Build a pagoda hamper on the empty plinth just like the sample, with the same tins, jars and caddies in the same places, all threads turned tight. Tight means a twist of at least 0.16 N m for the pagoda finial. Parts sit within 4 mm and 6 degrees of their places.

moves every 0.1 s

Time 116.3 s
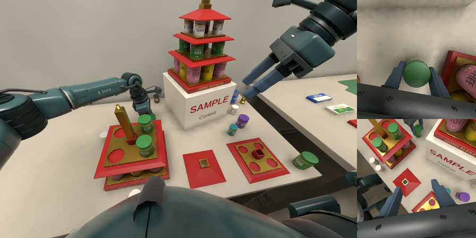C544 R543541319453586518534500594061e623540285 L467609359521598504518500402047e413545297 E490544

L500490500
L499477499
L498460496
L496451491
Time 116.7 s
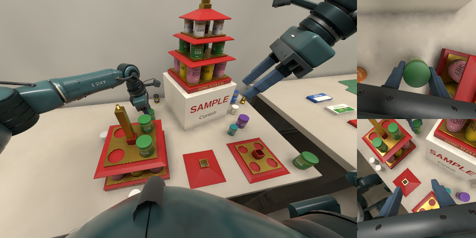C544 R543541319453586518534500594061e623540285 L466598358521598504518500402047e411541296 E490544

L491448483
L486452474e475473484
L482460466
L479467460
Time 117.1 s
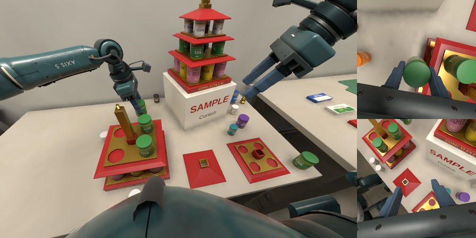C544 R543541319453586518534500594061e623540285 L460579346521598505518501402047e401530290 E490544

L476476455
L476485453
L478494457
L482501464
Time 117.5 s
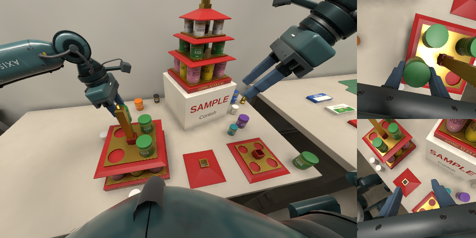C544 R543541319453586518534500594061e623540285 L451574328520598505518501402047e386528277 E490544

L487508475
L492512485
L496514493
L499512498
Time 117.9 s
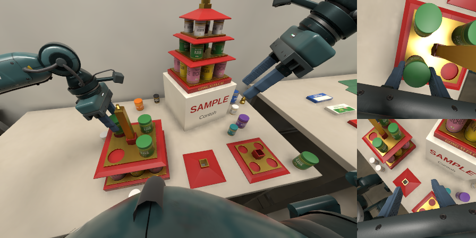C544 R543541319453586518534500594061e623540285 L448579322520598504518500402047e381530271 E490544

L500507500
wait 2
L500500500
L500501501
L500503500
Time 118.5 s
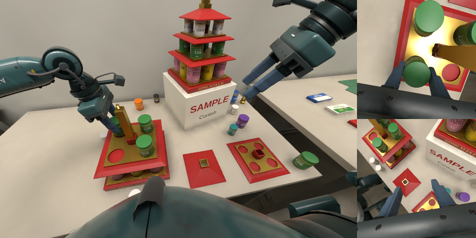C544 R543541319453586518534500594061e623540285 L448580322521598504518500402047e381531271 E490544

L500504500
L500505500
L500505500
L500503500
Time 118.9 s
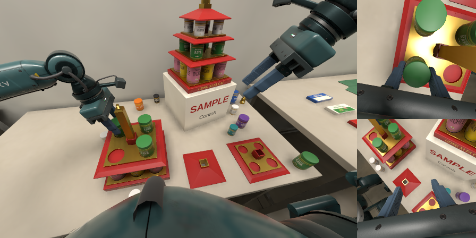C544 R543541319453586518534500594061e623540285 L448582322521598504518500402047e381532271 E490544

hold
hold
R506498499500500501500 L500501500500500500511
R514498497501500502506 L500499500
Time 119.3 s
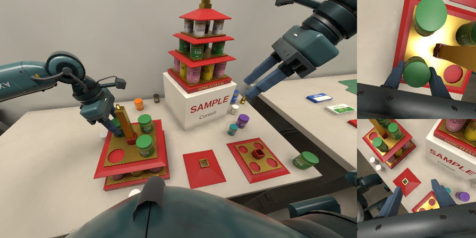C544 R545540319452586518534500594061e623540284 L448582322521598504518500402053e381532271 E490544

R525505495501500503500 L500491500
R534514494501500503500 L500480500e501489499
R541521493501500503500 L500476500e502488500
R544525492501500503500 L498477499500499500500e501488498
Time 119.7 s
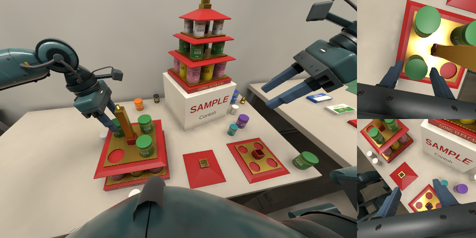C544 R559547316448583519534499594067e632538262 L447575323521598504518501402058e381529271 E490544

R545527492501500503500 L489482497500496500500
R544528492501500502500 L478487495500494500503
R544529492501500502500 L465490492500492500500
R542530493501499502500 L455493490500491501500
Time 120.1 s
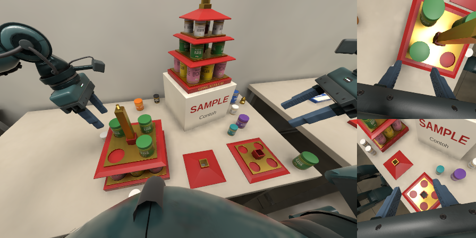C544 R578559313445581520534500594067e632532235 L437569320520598506527501404061e377528264 E490544

R542531493501499502500e494500470 L449495489500491501500
R542532493501500502500e495504476 L447497488499491501500
R542532493501500502500 L447499488499491501500
R542532493501500502500 L447501488499491501500
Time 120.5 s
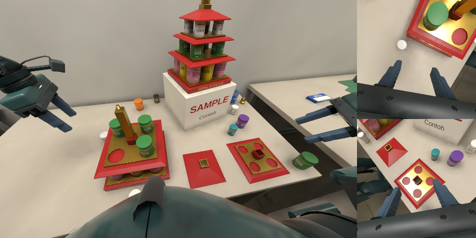C544 R596573310442579521534499594067e630533224 L414568315518598508540501408061e370531249 E490544

R541534493501500502500 L447503488500491501500
R539534493501500502500 L447503488500491501500
R535533494501500502500 L448504488500492501500
R532532494501500502500 L447506488499491501500
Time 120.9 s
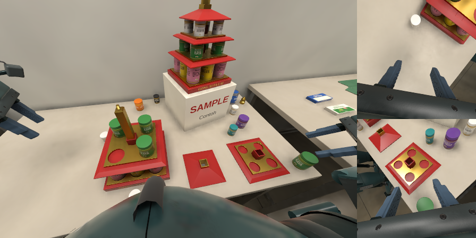C544 R612587307440576523534499594067e630534221 L392570310516598510551501414061e367535236 E490544

R525529496501499502500 L450508489499491501500
R517524497 L456511490499492501500
R509518499500500501500 L465513492500493501500
R503512499 L473513494500494500500
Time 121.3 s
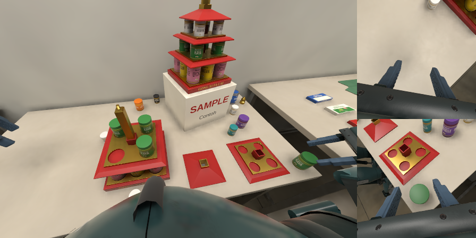C544 R619597306438575523533499594067e631536224 L375575306514598511561501421061e366538228 E490544

R500506500 L484512496500495500500
L492510499500497501500
L498506500500498501500
hold
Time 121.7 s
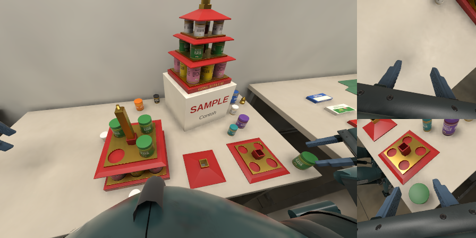C544 R618598305438575523534500594067e631536224 L372578305513598512564501423061e366539226 E490544

L500500500500500500500
hold
R500501500
R500507500
R500514500
R500519500
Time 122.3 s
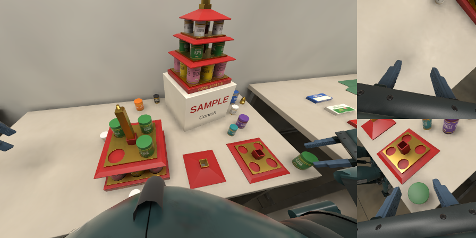C544 R618600305438575523533500594067e631536225 L372578305513598512564501423061e366539226 E490544

R500520501e501506503
R500518501 Le501499499
R500514500500500500469
R500509499
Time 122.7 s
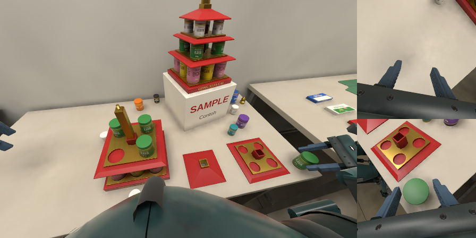C544 R618608306438575523533499594063e632538227 L372578305513598512564501423061e366538226 E490544

R500505500
hold
hold
hold
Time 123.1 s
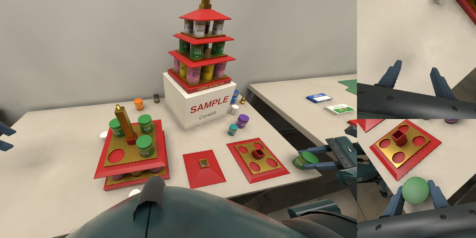C544 R618609306438575523533500594047e632538227 L372578305513598512564501423061e366538226 E490544

R500490501
R500478503
R498463508e499499496
R496453512
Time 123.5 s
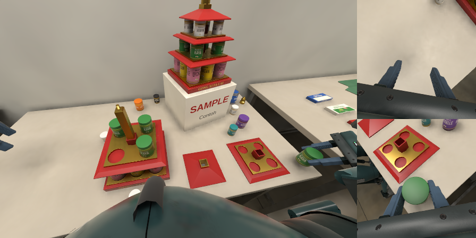C544 R618601307438575523534500594047e631537226 L372578305513598512564501423061e366538226 E490544

R493445515
R489443514
R484443514
R481443513
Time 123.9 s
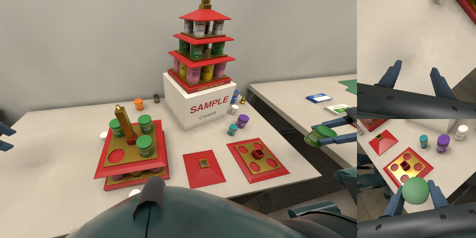C544 R614577313438575523534499594047e631535227 L372578305513598512564501423061e366538226 E490544

R477444512
R472446510e503502514
R468449508
R464451507
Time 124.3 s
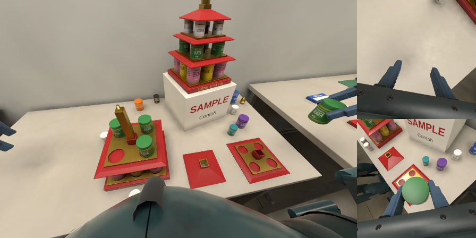C544 R602554318438575523534499594047e633535233 L372578305513598512564501423061e366538226 E490544

R461454506
R457456504
R454460502
R451464500
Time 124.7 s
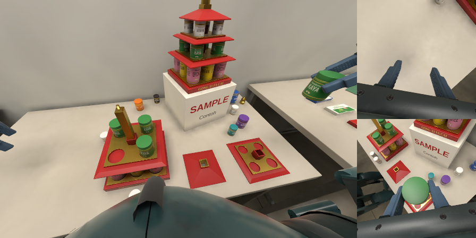C544 R584536320437575523534499594047e634536246 L372578305513598512564501423061e366538226 E490544

R449467499
R447470498
R445473497
R443477495e480500560
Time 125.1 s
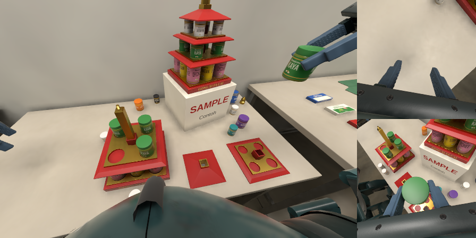C544 R562523319437574523534499594047e630538269 L372578305513598512564501423061e366538226 E490544

R443481494
R442483493
R441487493
R440490492
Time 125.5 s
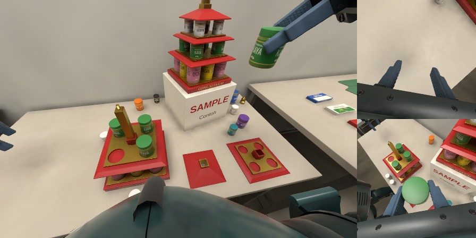C544 R537516316437574523534500594047e618533292 L372578305513598512564501423061e366538226 E490544

R439494491
R440496491
R441500491
R441503490
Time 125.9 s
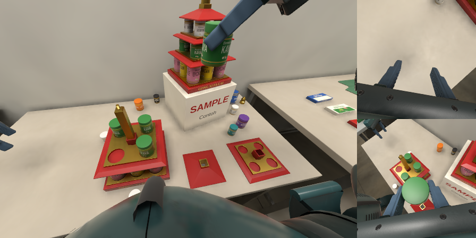C544 R511514312437574522533500594047e601525307 L372578305513598512564501423061e366538226 E490544

R441507490
R440510490
R443514490
R444518490e457489511
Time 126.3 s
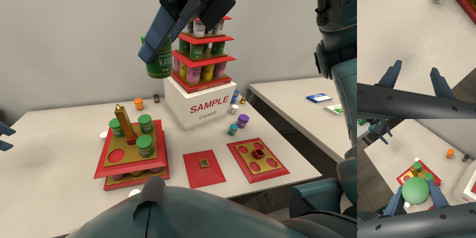C544 R486518307437574522533500594047e581518315 L372578305513598512564501423061e366538226 E490544

R446523490
R447528491
R451534491
R455539492
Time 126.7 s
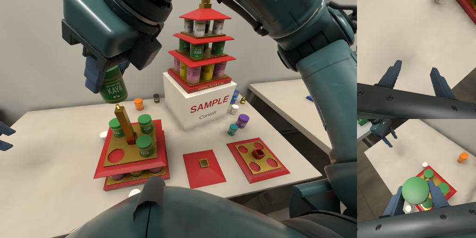C544 R464530303437574522533500594047e563516319 L372578305513598512564501423061e366538226 E490544

R462546493
R469551495
R479555497
R487558499
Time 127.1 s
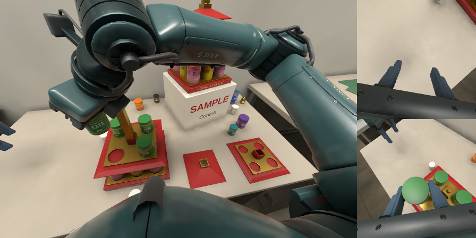C544 R450550300436574522533500594047e551524321 L372578305513598512564501423061e366538226 E490544

R495556500
R499551501
R501542501
R501533501
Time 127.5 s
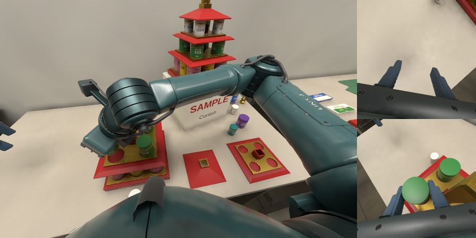C544 R449572300436574522533500594047e550537323 L372578305513598512564501423061e366538226 E490544

R501522500e500509500
R501514499e500504500
R501506500
hold
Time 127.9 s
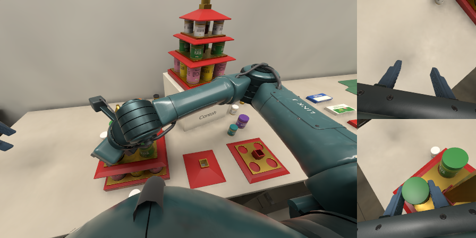C544 R449579300436574522533500594047e550540323 L372578305513598512564501423061e366538226 E490544

hold
hold
R499500500
R499501501
R500503500
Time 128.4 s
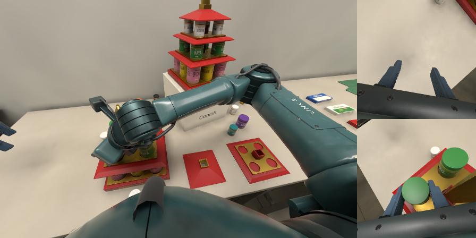C544 R449580300436574522533500594047e550540323 L372578305513598512564501423061e366538226 E490544

R501504500
R500505500
R500505500
hold
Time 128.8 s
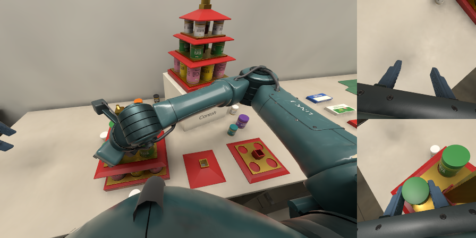C544 R449582300436574522533500594047e550542323 L372578305513598512564501423061e366538226 E490544

hold
R500501500500500500511
hold
hold
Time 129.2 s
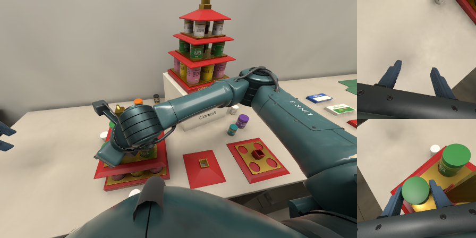C544 R449582300436574522533500594057e550542323 L372578305513598512564501423061e366538226 E490544

hold
R500498500
R500489500
R500477500
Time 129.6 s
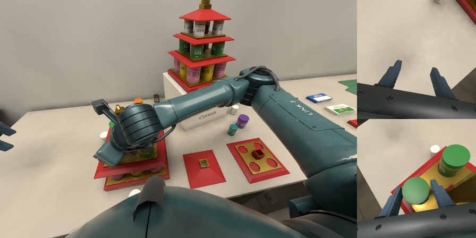C544 R449580300436574522533500594058e550541323 L372578305513598512564501423061e366538226 E490544

R500463500
R500453500
R502448500500499499500
R506446500500498499500
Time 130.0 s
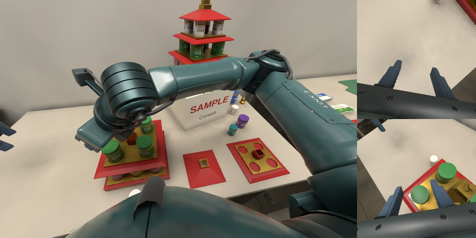C544 R449562300436574522533500595058e550531322 L372578305513598512564501423061e366538226 E490544

R517449501500497499500
R528455502500495499491e528479496
R538463504500494499500
R544469505499494498500
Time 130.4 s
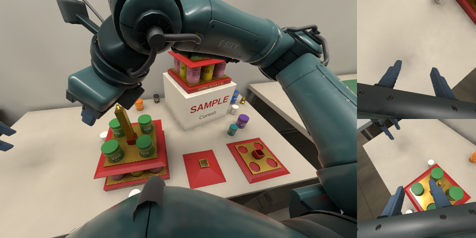C544 R460542301436575518527500596049e561522321 L372578305513598512564501423061e366538226 E490544

R549476505499494498500
R552482505500494498500
R554487505500494498500
R555491505499494498500
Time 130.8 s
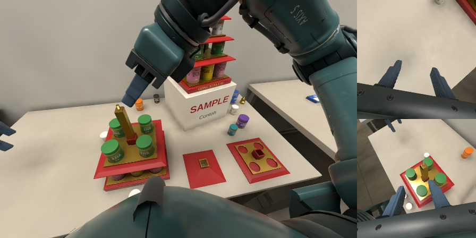C544 R481534303436576512518499598049e581524317 L372578305513598512564501423061e366538226 E490544

R555496506499494498500
R555500506500494498500
R556503506500494497500
R557506506499495497500
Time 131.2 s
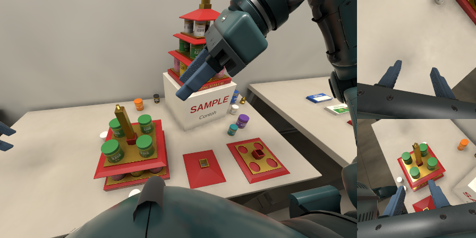C544 R505532305437578507509499600049e601532308 L372578305513598512564501423061e366538226 E490544

R555509506499495498500
R555512506500494498500
R554515506500494497500e541514454
R553518506500495497500
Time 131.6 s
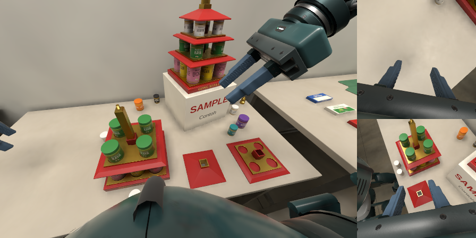C544 R528537308439579502501499600049e619539292 L372578305513598512564501423061e366538226 E490544

R552522506499495498500
R551524505499495498500
R549527505500495498500
R547531505501495498500
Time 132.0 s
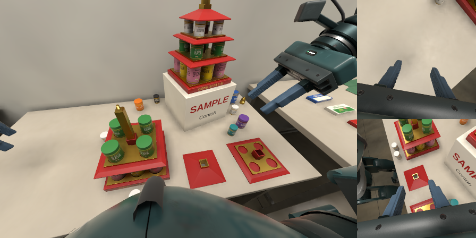C544 R550547310441581497494499600049e631540268 L372578305513598512564501423061e366538226 E490544

R544535504501495498500
R541538504500495498500
R536542504500495498500e502492474
R532546504500495498500
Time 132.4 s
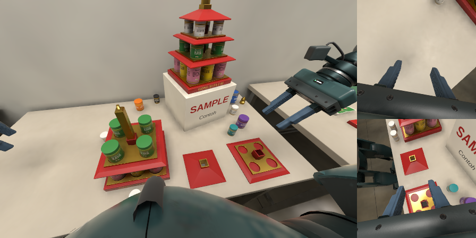C544 R567563312444582493487499599049e633534251 L372578305513598512564501423061e366538226 E490544

R527548502501496498500
R523551502501496498500
R516550501
R511548501500498499500
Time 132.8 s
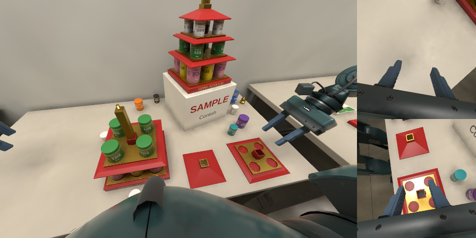C544 R577584312446583491482499598049e633532247 L372578305513598512564501423061e366538226 E490544

R507541500500498499500
R503533501500498499500
R501523501
R500514500
